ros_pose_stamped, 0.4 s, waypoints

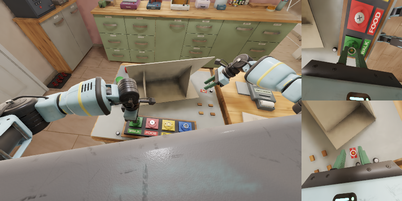R 542 -434 77, 22 45 -86, 91 -43 0, 38. L 377 23 83, 0 -1 -100, -96 27 -1, 23. Base. Head -9 54. Camera 106 -12 598, 58 -9 -81, -16 -99 0
right_pose: {position: {x: 0.5422, y: -0.4341, z: 0.0767}, orientation: {x: -0.815, y: -0.518, z: -0.221, w: 0.139}}
right_gripper: {position: 0.0381}
left_pose: {position: {x: 0.3775, y: 0.0234, z: 0.0831}, orientation: {x: 0.606, y: -0.796, z: 0.005, w: 0.002}}
left_gripper: {position: 0.0230}
base: {forward: 0.0000, left: 0.0000, turn_left: 0.000}
head: {pan: -0.157, tilt: 0.944}

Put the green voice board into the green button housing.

right_pose: {position: {x: 0.5422, y: -0.4340, z: 0.0768}, orientation: {x: -0.815, y: -0.518, z: -0.221, w: 0.139}}
left_pose: {position: {x: 0.3776, y: 0.0243, z: 0.0724}, orientation: {x: 0.606, y: -0.796, z: 0.005, w: 0.002}}
left_gripper: {position: 0.0132}
